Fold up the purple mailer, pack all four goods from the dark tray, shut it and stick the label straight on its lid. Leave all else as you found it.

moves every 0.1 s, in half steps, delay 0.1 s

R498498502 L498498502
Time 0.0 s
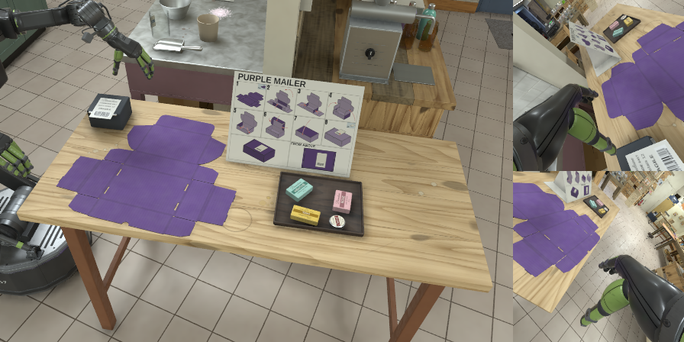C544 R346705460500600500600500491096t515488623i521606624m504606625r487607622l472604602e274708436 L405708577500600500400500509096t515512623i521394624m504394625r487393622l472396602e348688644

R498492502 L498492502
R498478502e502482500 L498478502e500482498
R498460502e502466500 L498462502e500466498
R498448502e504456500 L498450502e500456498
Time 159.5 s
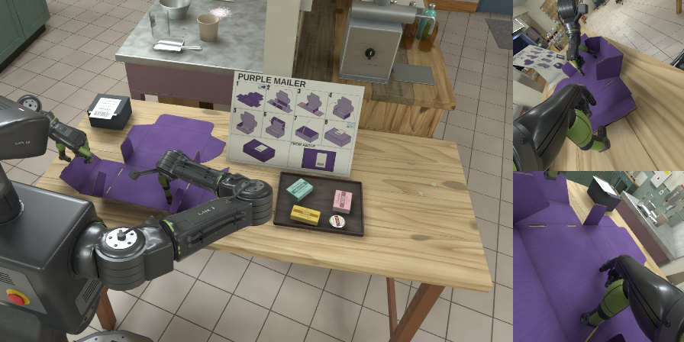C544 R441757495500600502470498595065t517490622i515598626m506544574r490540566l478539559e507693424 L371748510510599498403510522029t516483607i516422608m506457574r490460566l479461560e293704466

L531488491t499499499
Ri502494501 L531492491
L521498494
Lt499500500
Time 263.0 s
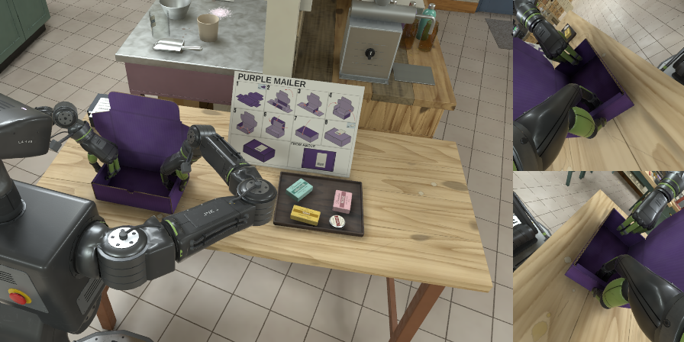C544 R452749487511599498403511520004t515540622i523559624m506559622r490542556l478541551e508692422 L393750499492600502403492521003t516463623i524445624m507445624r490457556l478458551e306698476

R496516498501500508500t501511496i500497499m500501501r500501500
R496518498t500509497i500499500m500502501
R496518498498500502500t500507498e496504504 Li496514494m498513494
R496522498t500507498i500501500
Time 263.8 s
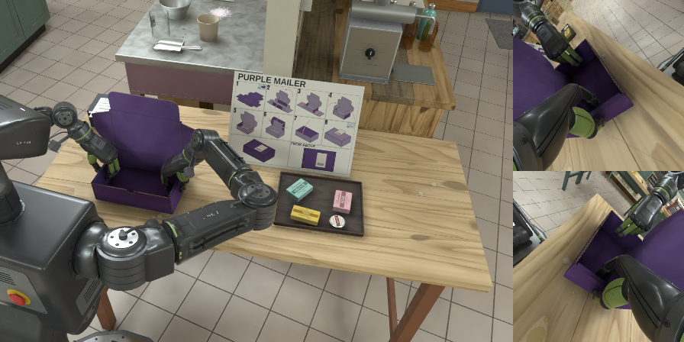C544 R452751487507600500402506521009t515536624i523560624m506561624r490543554l478542550e508693421 L393750499492600502403492521003t515462623i522444624m506444624r490457556l478458551e306698476

Rt501507498
R500524496t501504499i500501501m500501501r500498502l500499501
R500530496t501499500i500503501m500501501r500498506l501499503
R502530496496500500500t500495500i501504501m500502501r500497511l501498507
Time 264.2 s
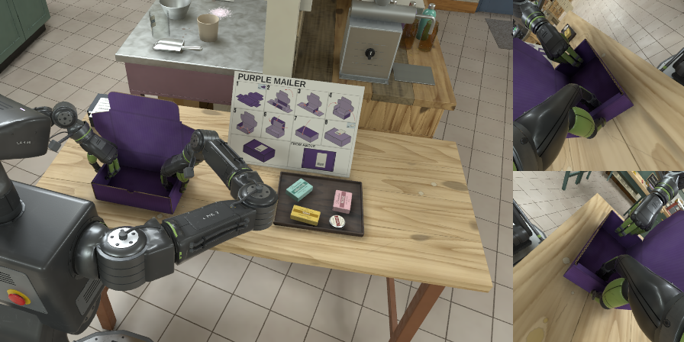C544 R451751487506600501402506520013t515534624i523561624m506563624r490542553l478541551e508694421 L393750499492600502403492521003t515462623i522444624m506444624r490457556l478458551e306698476

Rt500496500r500498512l501499505
Rt500497500m500501501r500498512
Rr500499512l500500502
Rr500500513
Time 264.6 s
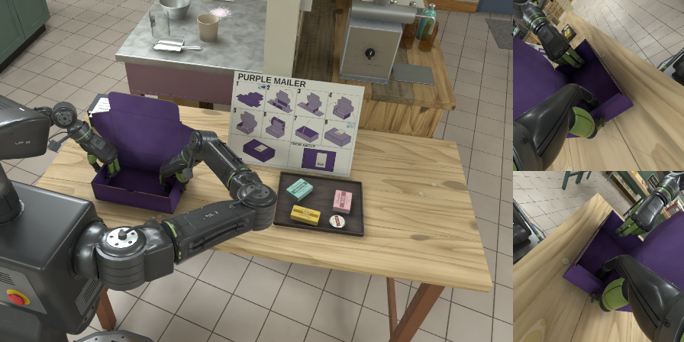C544 R451751487506600502402506520020t515529624i524564625m506564625r490540557l478540556e508694421 L393750499492600502403492521003t515462623i522444624m506444624r490457556l478458551e306698476

Rt500501500r500500514
R508528495t500501500r499501514l501500502 Lt505465480i499513495m499513494
R508526495r499501514 L496506500t504471485i499509496m499509496
R508522495r499502515 L492506499t503478490i500506498m499505498
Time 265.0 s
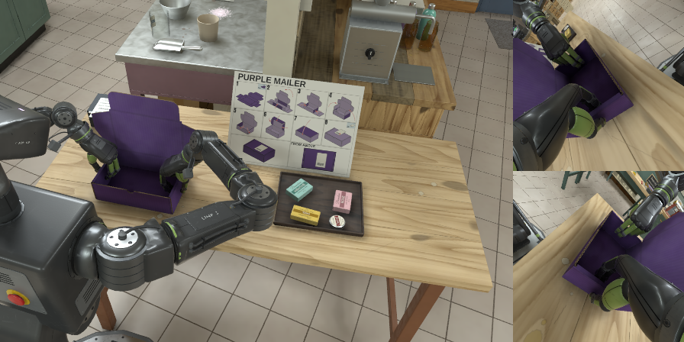C544 R451751487506600502402506521019t515530624i524564625m506564625r490539560l478539559e508694421 L393750499492600502403492521004t515462623i523444624m507444624r490457556l478458551e306698476

R506518495r500502515 L492510499498500500500t502482493i499504499m499504499
R506516495r500503515 L494514499498500498500t502486495i500504499m500504499
R504518498 L494516499t502489496i499504499m500504499
R502520498r499504512 L494520499t502491497
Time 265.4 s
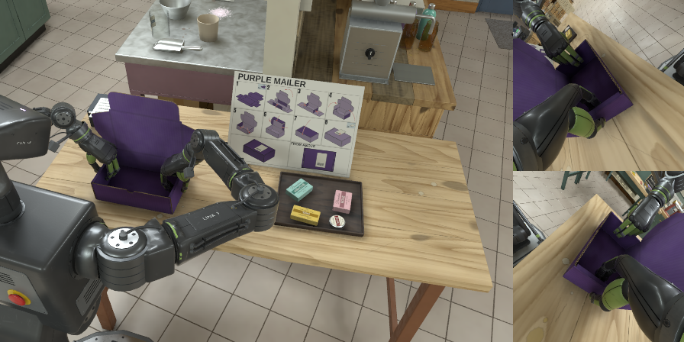C544 R452749487506600502402505521019t515530624i524564625m506564625r491539566l479539559e509693421 L392751499494600503402494521005t515462623i523442625m506442625r490456556l478458551e305698475

Lt501492498
L494520499t501493498i500504499
Rr499503510 Li500503499
Lt501493498m500503499
Lt501494498i500502499
Rr500503509 L494526499t500498500i500501500m500501500
L494532499t500501500i500499500m500499500
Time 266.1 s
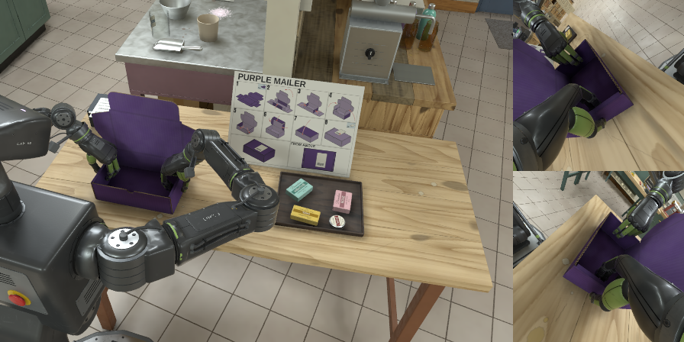C544 R452749487505600502402505521019t515530624i524564625m506564625r490540567l479539559e509693421 L393751499494600503402493521006t515463623i523442624m507443625r490456555l478458551e305698475

L492532499t500502500i500497500m500497500r500500501
Rr499502508 L490532499t500502499i500495500m500495500
Li500497500r500500501
Lm500498500
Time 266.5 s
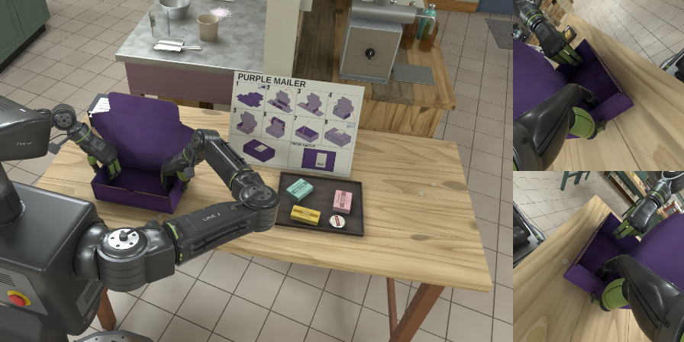C544 R452749487505600502402505521019t515530624i524564625m506564625r490540567l479539559e509693421 L393751499494600504402493521013t515467623i523439624m506439625r490457553l478458551e305699475

Rr500502507
hold
Rt500496500i500504501m500504500 Lt500504500i500496500m500495500r500500503l500500501
Rt500484500i500516501m500516500 Lt500519501i500483501m500483500r500501507l501502503
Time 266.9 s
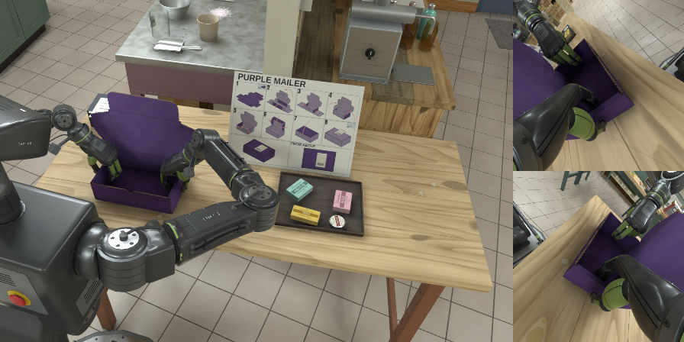C544 R451749487506600502402505521019t515530624i524564625m506564625r490540566l479539559e509693421 L393752499494600504403493521015t515469623i523438625m506438625r490457552l478458551e305699475

Rt500473500i500527500m500525500r499502506 Lt500525501i500481501m500481501r499501513l501503504
Rt500471500i500528500m500528500r499501506 Lt500517501r499501514l500501503
Lt500505500i501494500m500494500r499500517l500501502
Rr500501506 Ll500500502
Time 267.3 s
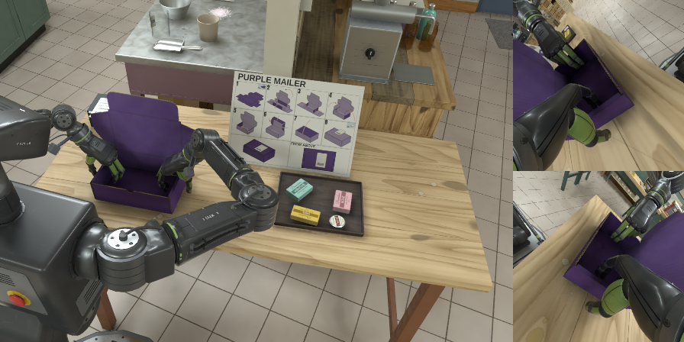C544 R451749487506600502402505521075t515502625i524593626m506592626r490540566l479539559e508693421 L393751499494600505402493521056t515490624i523420626m507419626r490458556l478460555e305699475

Lr500499514
Li500499500r500499514l501500502
Rr500501506 Lr499498514
R502508498 Lr499498515l501500502
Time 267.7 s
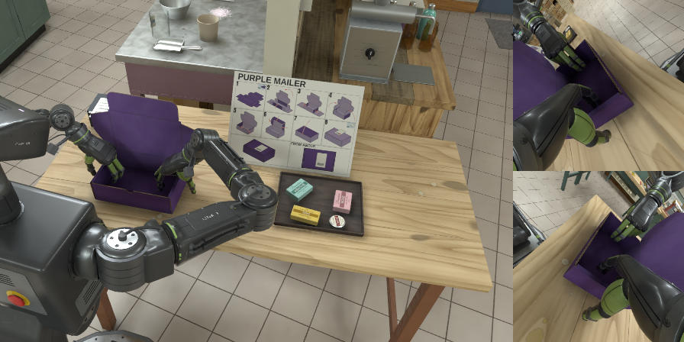C544 R451749487506600501402505521085t515496624i524597626m506597626r490540566l479539559e508693421 L392751499495600505402494521055t515488624i524419625m507418625r490459560l478460557e304699475

R504488498 L492532501r499497516
R510456497496502498500 L492518501r500497517
R518422498498506500500e515460486 L492498501r500497517l501500501
R541416492498516502500r500500498e525454469 L490462503492502501500r500497517
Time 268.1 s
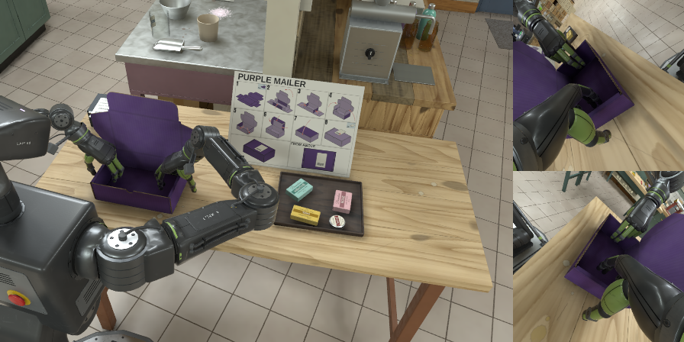C544 R453743486506600499403506522085t515496624i524597626m506597626r490541572l479539559e510689420 L392750499495600505402494521055t515488624i524418625m507418625r490459567l478460559e303698475

R569428485500526502500r500500497 L485424508494504497500r499496513
R591450486502530504500 L468398520499512488500r500501500e477464494
R602472495502530504500r500500498 L445396530502520480500r500503490e462468484
R606496515500528504500r500500498 L422406544505526471500r501503488e455478477
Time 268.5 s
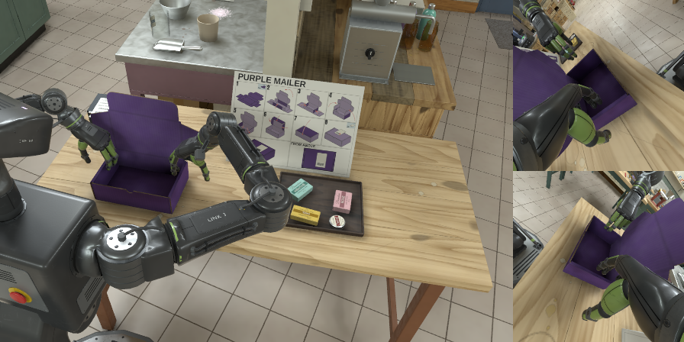C544 R468730484504600499408504539086t515496624i524597626m506597626r490541569l479539559e517684408 L387734503501600504404500527055t515488624i524418625m507418625r489457579l479461559e298692473

R606514535500526502500r500500498 L407418556504530463500r500502492
R606524547500524502500 L398430565506532459500
R606526551502524502500r500499498 L397440567506534459500r500500498
R599526546502522500500 L402450563506532463500r500500498
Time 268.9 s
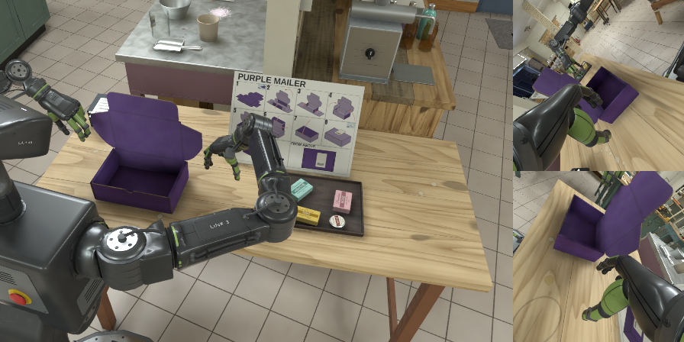C544 R491733492500600499417501556086t515496624i524597626m506597626r490541567l479539559e517687409 L368717515529596505415523548055t515488624i524418625m507418625r490460569l479461559e292691469

R591522541502520500500 L409460556506530465500r500500498
R574518532502516500500 L424470546505526471500r500500498
R555512524502512500500 L445480534504520479500
R534506515502508498500 L468488520503512488500
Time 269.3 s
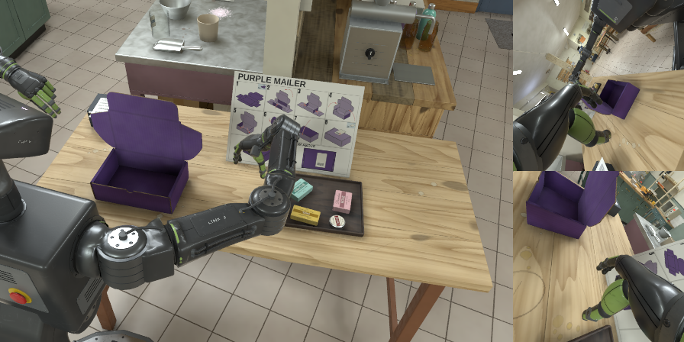C544 R509738501499600500426499567086t515496624i524597626m506597626r490540566l479539559e513689416 L350708526552585501435539565055t515488624i524418625m507418625r490460567l479461559e300689474

R513502505 L487496505
hold
hold
R500498498500500500500
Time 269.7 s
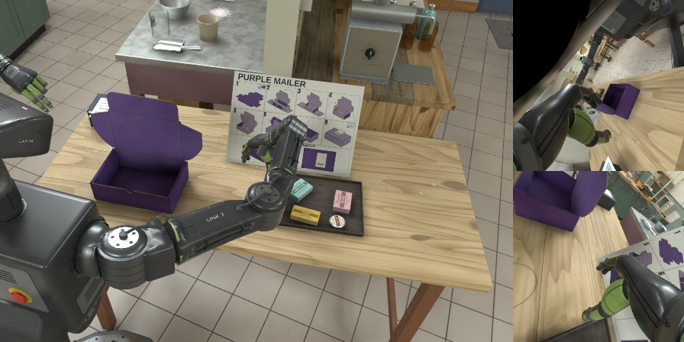C544 R512738502500600500428500569086t515496624i524597626m506597626r490540566l479539559e512689417 L347707528555583500438541567055t515488624i524418625m507418625r490460567l479461559e302689475

hold
hold
L500498498
B500499500
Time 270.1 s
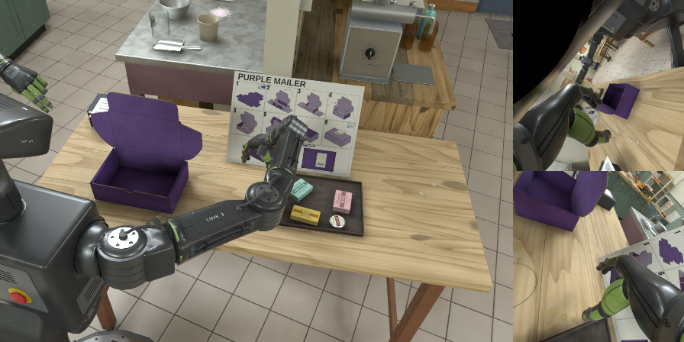C544 R512738503500600500428500569086t515496624i524597626m506597626r490540566l479539559e512689417 L348707528555584500438541567055t515488624i524418625m507418625r490460567l479461559e302689476

B501492500
B503478500
B505463499
B506453499
